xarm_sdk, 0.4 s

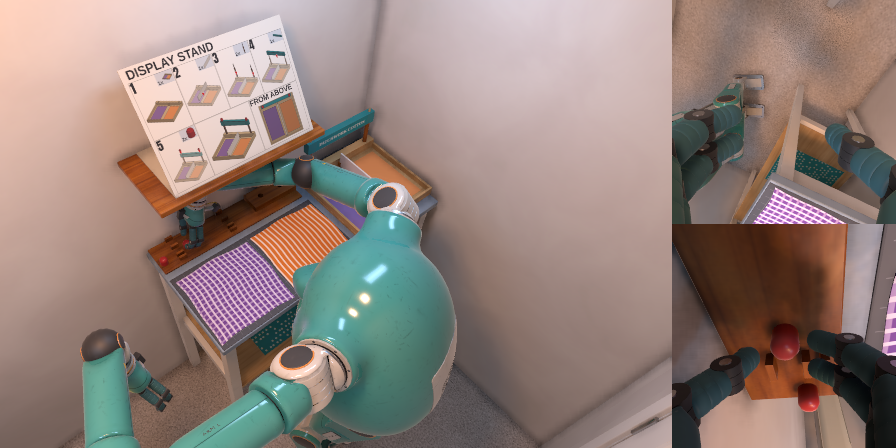R 604 -114 45, 17 22 -96, -87 50 -4, 34, tips 0 -26 145, 12 25 146, -12 25 146. L 362 343 148, -14 -6 -99, 99 -1 -14, 60, tips 0 39 146, 12 -38 146, -12 -38 146. Base. Camera -100 565 1270, 21 -60 -77, -90 -42 8
right.set_servo_cartesian([604.2, -114.1, 44.5, -177.4, 16.0, -119.1])
right.set_gripper_position(231)
right.move_thumb(0.0, -26.4, 145.2)
right.move_index(11.5, 24.6, 146.4)
right.move_middle(-11.5, 25.2, 146.2)
left.set_servo_cartesian([362.1, 342.8, 147.7, -172.0, 3.3, 89.7])
left.set_gripper_position(404)
left.move_thumb(0.0, 39.1, 145.6)
left.move_index(11.5, -38.0, 146.4)
left.move_middle(-11.5, -38.0, 146.4)
base.move(0.0, 0.0, 0.0)

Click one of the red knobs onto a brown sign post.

right.set_servo_cartesian([603.6, -115.0, 25.7, -177.4, 16.0, -119.1])
right.move_thumb(0.0, -26.5, 145.1)
right.move_index(11.5, 24.5, 146.3)
right.move_middle(-11.5, 25.3, 146.2)
left.set_servo_cartesian([362.2, 342.5, 147.5, -172.0, 3.3, 89.7])
left.set_gripper_position(409)
left.move_thumb(0.0, 39.4, 145.6)
left.move_index(11.5, -38.4, 146.5)
left.move_middle(-11.5, -38.4, 146.5)
base.move(0.0, -0.1, 0.0)
